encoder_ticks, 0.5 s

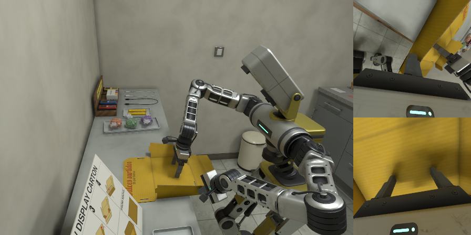R joints 105 25 -117 102 -93 64 -102, 467 -87 17, 22 0 -98, -1 -100 0, 90. L joints 103 59 -119 126 -94 32 -92, 395 103 41, 25 -60 -76, 28 -71 65, 0. Torso joints 359. Base. Camera 667 815 733, -19 -88 -44, -98 18 5
3247,2336,713,3211,988,2776,882,90,3222,2721,694,3486,976,2407,1000,0,359,0,0,2048

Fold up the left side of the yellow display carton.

3235,2334,705,3206,980,2767,884,90,3223,2596,699,3477,852,2426,1117,0,360,0,0,2048
